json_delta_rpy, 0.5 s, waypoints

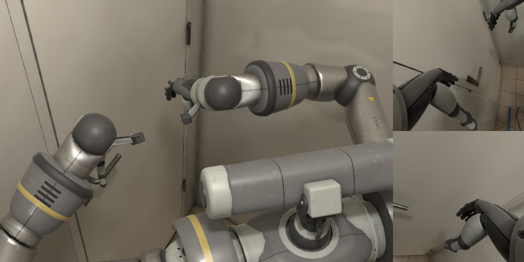R 502 101 1198, 13 8 -99, 94 32 15, 56, tips 12 6 105, 18 74 105, 3 76 105, -10 76 102, -24 77 91. L 343 318 1279, -16 2 -99, -98 -13 16, 81, tips 13 10 103, 18 -89 104, 3 -90 105, -11 -90 102, -24 -88 86. Camera -362 350 2329, 56 -19 -80, -28 -96 3

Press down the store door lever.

{"right": {"position": {"x": -23.3, "y": 110.1, "z": -51.4}, "rotation": {"roll": 2.1, "pitch": -7.5, "yaw": 14.9}, "grip": 0.73, "thumb": {"thumb_x": -0.3, "thumb_y": -3.0, "thumb_z": -0.4}, "index": {"index_x": 0.0, "index_y": 0.8, "index_z": -0.2}, "middle": {"middle_x": 0.0, "middle_y": 0.3, "middle_z": 0.0}, "ring": {"ring_x": -0.1, "ring_y": 0.1, "ring_z": 0.0}, "little": {"little_x": 0.0, "little_y": -0.2, "little_z": 0.2}}, "left": {"position": {"x": -47.4, "y": 34.4, "z": 9.5}, "rotation": {"roll": 1.3, "pitch": 5.5, "yaw": 4.5}}}
